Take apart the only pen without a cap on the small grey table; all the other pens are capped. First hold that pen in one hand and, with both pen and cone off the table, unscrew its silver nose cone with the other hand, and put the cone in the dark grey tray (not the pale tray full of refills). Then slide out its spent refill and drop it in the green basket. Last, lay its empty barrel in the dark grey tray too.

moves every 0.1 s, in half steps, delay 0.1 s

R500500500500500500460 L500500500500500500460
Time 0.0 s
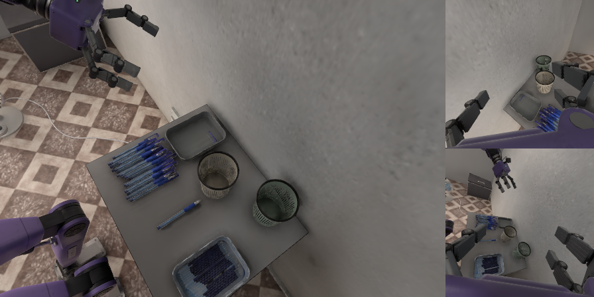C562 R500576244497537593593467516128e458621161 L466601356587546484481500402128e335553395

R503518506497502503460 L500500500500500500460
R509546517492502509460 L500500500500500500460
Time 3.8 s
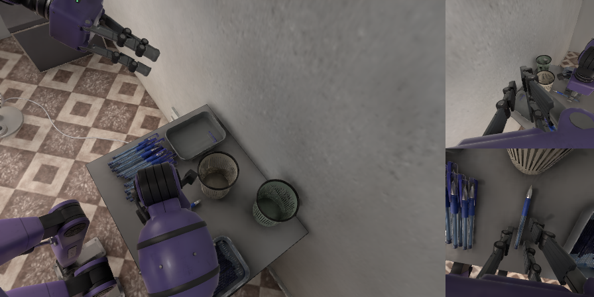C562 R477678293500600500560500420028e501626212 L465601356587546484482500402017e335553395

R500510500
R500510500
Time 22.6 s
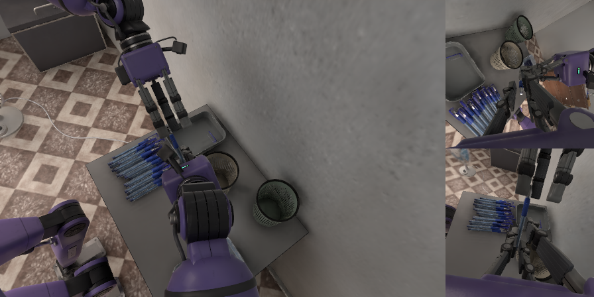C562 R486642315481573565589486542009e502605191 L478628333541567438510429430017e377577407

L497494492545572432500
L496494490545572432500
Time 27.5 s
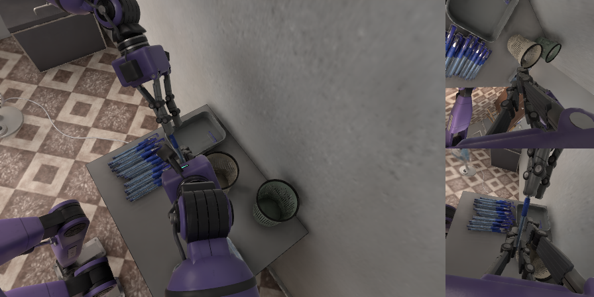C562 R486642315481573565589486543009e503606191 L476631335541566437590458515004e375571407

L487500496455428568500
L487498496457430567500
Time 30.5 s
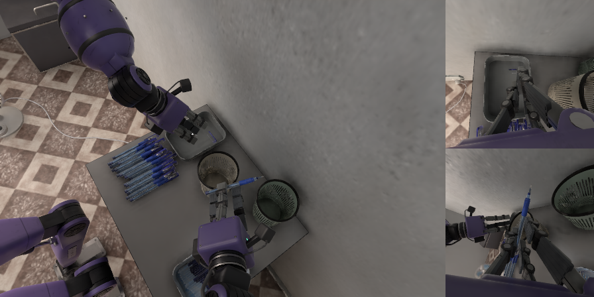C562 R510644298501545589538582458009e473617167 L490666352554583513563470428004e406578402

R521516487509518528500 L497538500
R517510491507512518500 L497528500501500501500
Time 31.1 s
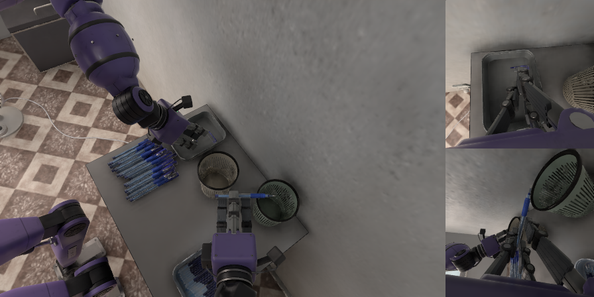C562 R515648296506538592512591461009e467622167 L490675352554582518558479422004e410584399

hold
hold
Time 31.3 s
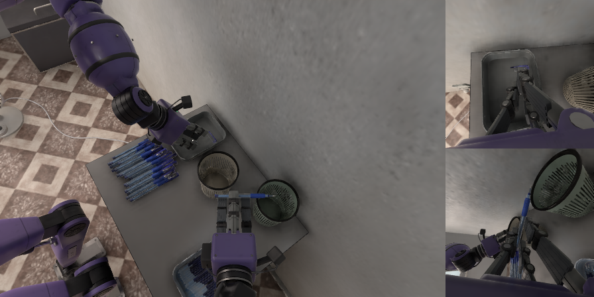C562 R515648296505539592511591461009e468622167 L490675352554582518558478422004e410584399

L500500500500500500514
hold
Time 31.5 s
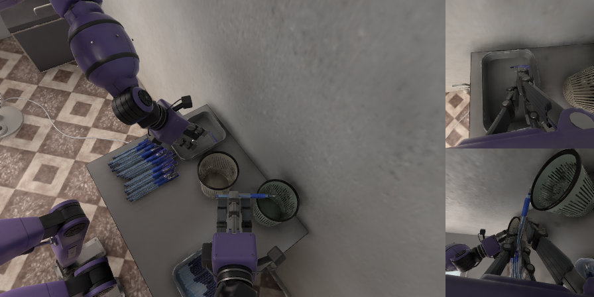C562 R515648296505539592511591461009e468622167 L490675352554582518558478422004e410584399

hold
hold
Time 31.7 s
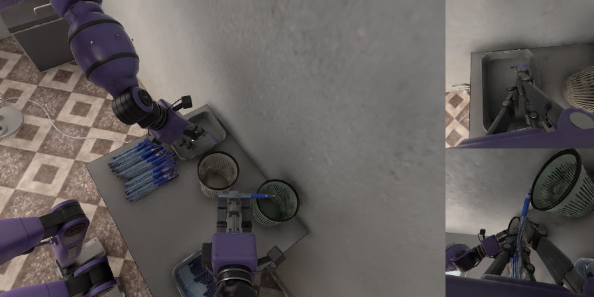C562 R515648296505539592511591461009e468622167 L490675352554582518558478422004e410584399

hold
hold
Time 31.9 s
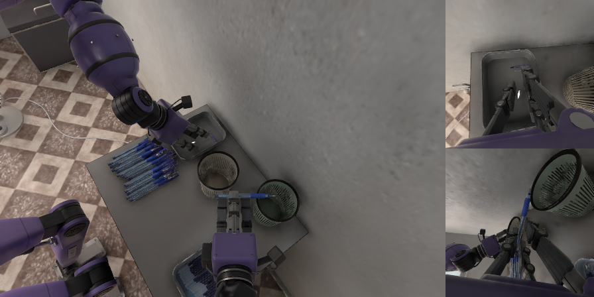C562 R515648296505539592511591461009e468622167 L490675352554582518558478422020e410584399

L500496500
R497500497 L500478500
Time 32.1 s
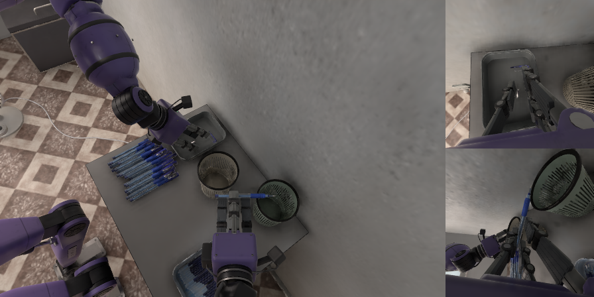C562 R515648296505539592511591461009e468622167 L490675352554582518558478422020e410584399

R494498497500502503500 L497458503
R494486506502508518500 L482440519504502501500e478450514
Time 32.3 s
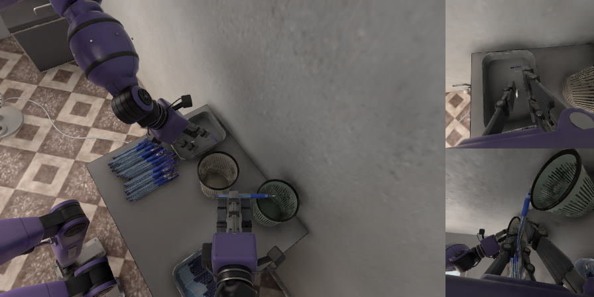C562 R515648295505539592511591461009e468622167 L490673352555582518558478422020e409583400

R499474516503514537500 L464434534509504503500e458438520
R506464523502522552500 L443450553511506506500e434440525
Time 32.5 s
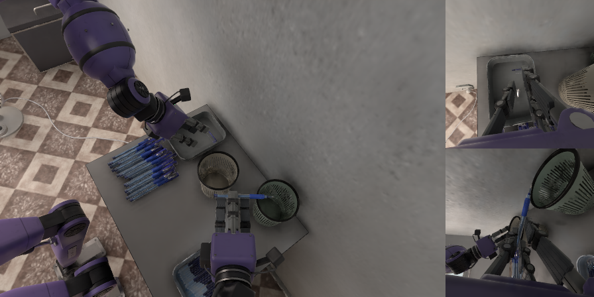C562 R514647296505539592505592461009e468621166 L488666354554582519558480421020e407578401

R513458524502526564500 L427470569511506506500e414452522
R524456527503530571500 L423480576513506504500e398458521
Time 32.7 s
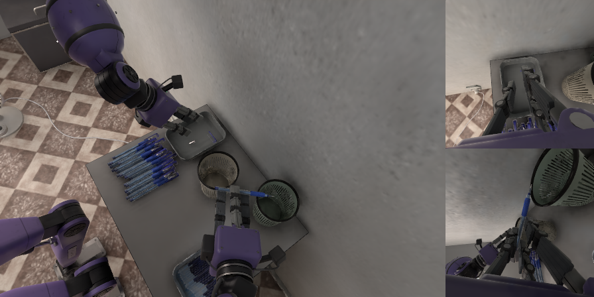C562 R515643298505539592484591462009e472618167 L482660359553582521556484419020e400572404

R538454527505534578500 L424478574513506504500e398458512
R551458522505534581500 L434478564514506506500
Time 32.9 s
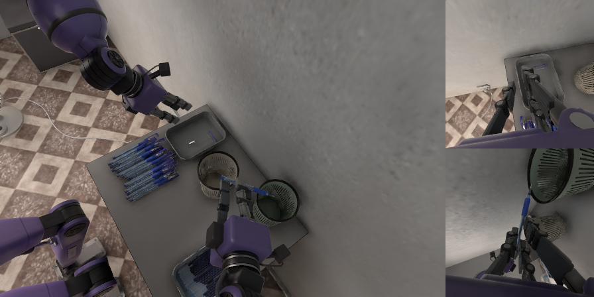C562 R517638301505539592456584467009e477615169 L474658368553581524555488417020e389567406

R560462519505534581500 L448478556514506503500
R564470515505532575500 L464482540513506501500
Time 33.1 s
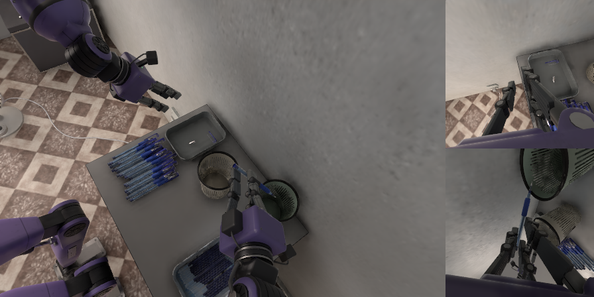C562 R523633304505539592429566476009e482612171 L466655375552581526553494415020e379563407

R562478511503530568500 L476486527510504501500
R551486505502522552500 L490492513
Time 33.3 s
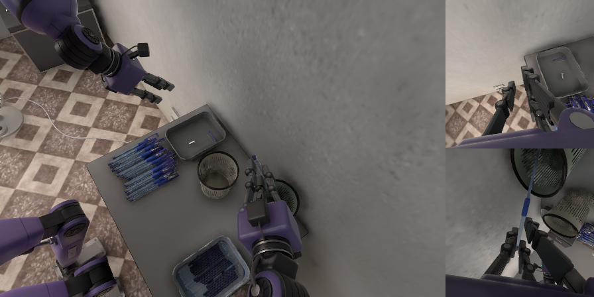C562 R530630305505538592411543487009e487610174 L462653380553580529551498414020e372561406

R535492501500516534500 L497498506
R518498498500508517500
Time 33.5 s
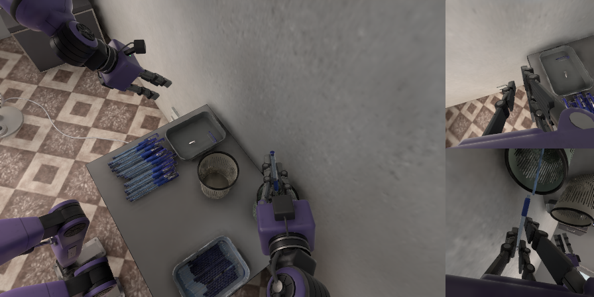C562 R535628306505539592403523495009e490608176 L460652381553580530550500413020e370560406

hold
hold
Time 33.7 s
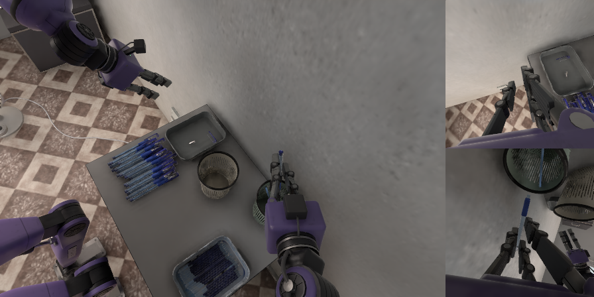C562 R538628306505539592401516499009e491607177 L460652382553580530550500413020e369560406

hold
R486504523491490486500
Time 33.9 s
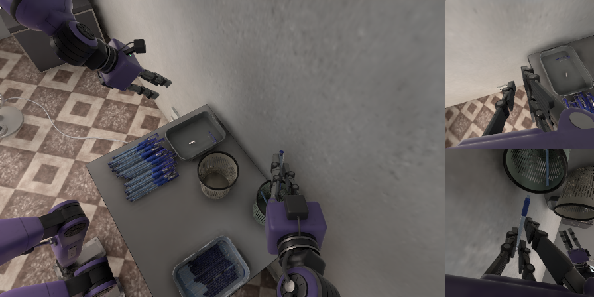C562 R538628306505539592401515499009e491607177 L460652382553580530550500413020e370560406

R469510546481478470500
R455514565474468461500
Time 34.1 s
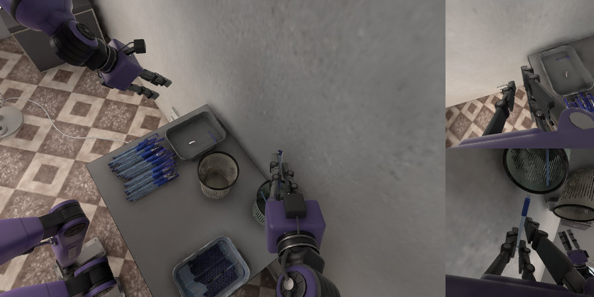C562 R536628309503542591403523493009e495605180 L460652381552580530550500413020e370560406

R443516575470460454500
R437520578470454451500
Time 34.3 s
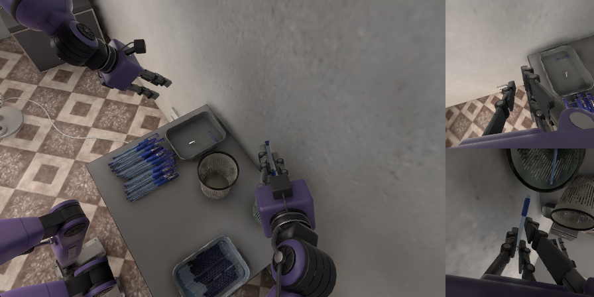C562 R532630315500549587407533481009e499603184 L460652381552580530550500413020e370560406

R433524577470450451500
R430528574471448455500
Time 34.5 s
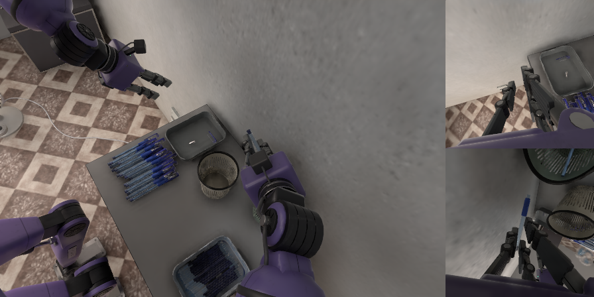C562 R525632324495559580420546462009e505602193 L460652381552580530550500413020e370560406

R427530571473446456500
R424536569473444459500
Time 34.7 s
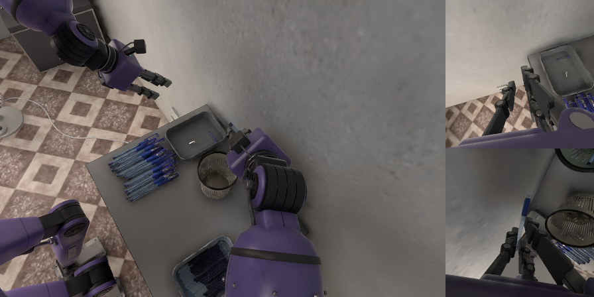C562 R517635332492569572438553442009e510603205 L460652381552580530550500413020e370560406

R424542566474444461500
R424548560474440463500
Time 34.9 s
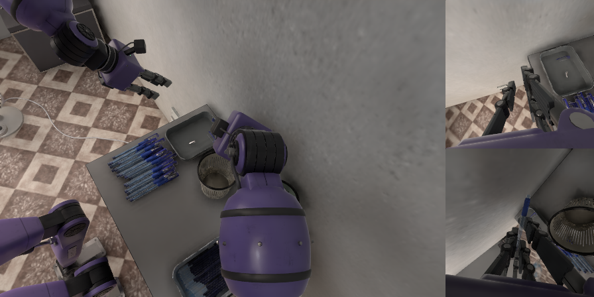C562 R509639340489578562461554425009e514604218 L460652381552580530550500414020e370560406

R426552553474438466500
R430556549474438469500
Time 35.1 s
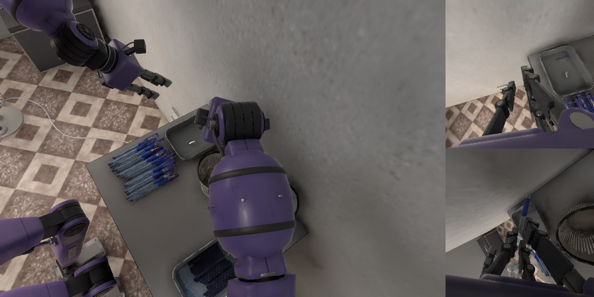C562 R501645347488585551487550414009e515605232 L460652381552580530550500413020e370560406

R437562542473438473500
R448566533473438476500
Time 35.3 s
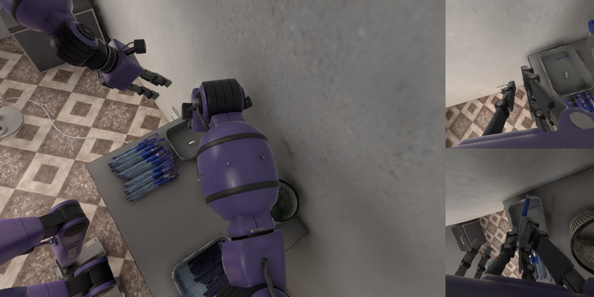C562 R493651352487591539514541410009e515605245 L460652381552580530550500413020e370560406

R458570523474440480500
R473572513483460489500
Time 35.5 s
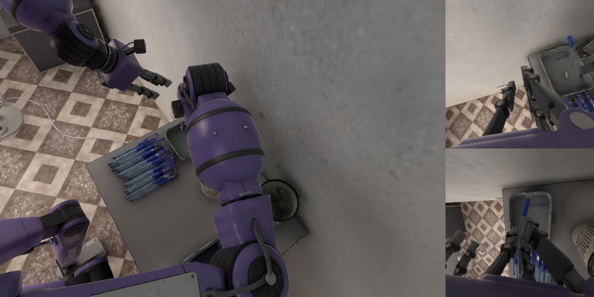C562 R487658356488596526539529412009e513605258 L460652382552580530550500413020e370560406

R489570506493482496500
R496558501499494499500
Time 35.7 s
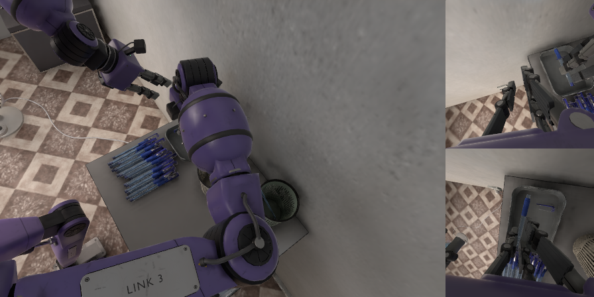C562 R484666358489598516555520419009e510606265 L460652382552580530550500413020e370560406

R499544499
R500528500
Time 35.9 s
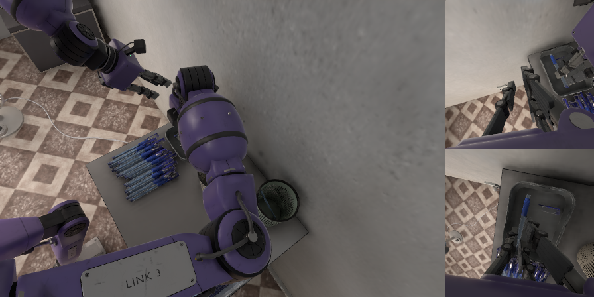C562 R483673358489598515557519420009e509609266 L460652382552580530550500413020e370560406

R500516500
hold
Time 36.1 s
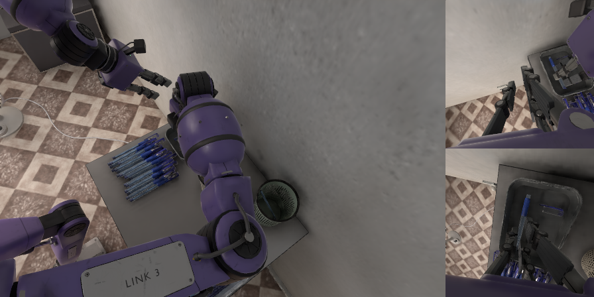C562 R483677358489598515557519420009e508611266 L460652382552580530550500413020e370560406

hold
hold
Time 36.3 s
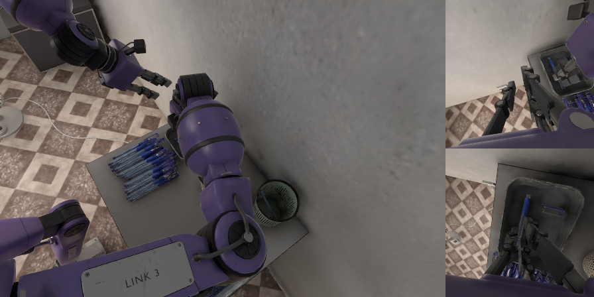C562 R483677358489598515557519420009e508611266 L460652381552580530550500413020e370560406

R500500500500500500510
hold
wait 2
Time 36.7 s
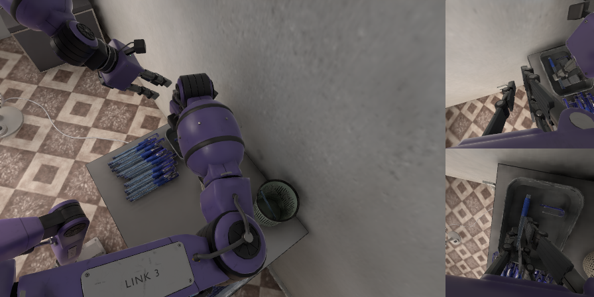C562 R483677358489598515557519420009e508611266 L460652381552580530550500413020e370560406

hold
hold
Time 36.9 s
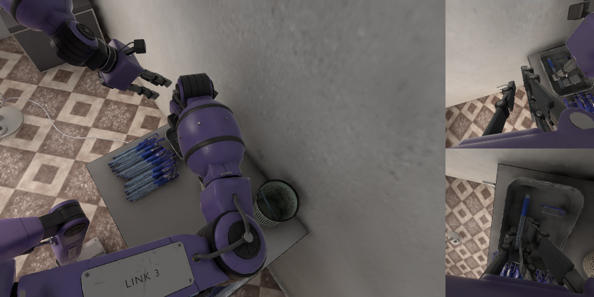C562 R483677358489598515557519420019e508611266 L460652381552580530550500413020e370560406

R500490500
R500470500
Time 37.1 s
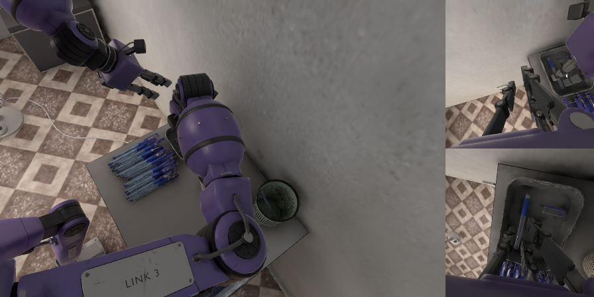C562 R483677358489598515557519420019e508611266 L460652381552580530550500413020e370560406

R501444496507494496500
R501418487517482489500
